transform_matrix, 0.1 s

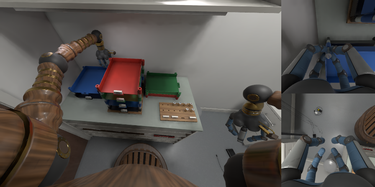R 281 -560 192, -39 -30 -87, 58 65 -49, 38, tips 0 -29 179, 29 0 179, 0 29 179, -29 0 179. L 876 421 157, 0 0 -100, -69 -72 0, 16, tips 0 19 178, 18 1 177, 0 -17 177, -18 1 178. Base. Head 5 54. Camera 108 5 767, 59 6 -81, 9 -100 0
right matrix: -0.715 0.577 -0.394 0.281 0.694 0.653 -0.304 -0.560 0.082 -0.491 -0.867 0.192; gripper: 0.038; thumb: 0.000 -0.029 0.179; index: 0.029 0.000 0.179; middle: 0.000 0.029 0.179; ring: -0.029 0.000 0.179
left matrix: 0.721 -0.693 0.001 0.876 -0.693 -0.721 -0.004 0.421 0.004 0.002 -1.000 0.157; gripper: 0.016; thumb: 0.000 0.019 0.178; index: 0.018 0.001 0.177; middle: 0.000 -0.017 0.177; ring: -0.018 0.001 0.178
base: 0.000 0.000 0.000
head: 0.092 0.937

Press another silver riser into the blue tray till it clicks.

right matrix: -0.715 0.577 -0.394 0.281 0.694 0.653 -0.303 -0.560 0.082 -0.490 -0.868 0.192; thumb: 0.000 -0.030 0.179; middle: -0.001 0.030 0.179; ring: -0.030 0.000 0.179
left matrix: 0.721 -0.692 0.002 0.877 -0.692 -0.721 -0.004 0.422 0.004 0.001 -1.000 0.176; gripper: 0.019; thumb: 0.000 0.021 0.178; index: 0.019 0.001 0.177; middle: 0.000 -0.019 0.177; ring: -0.019 0.001 0.178
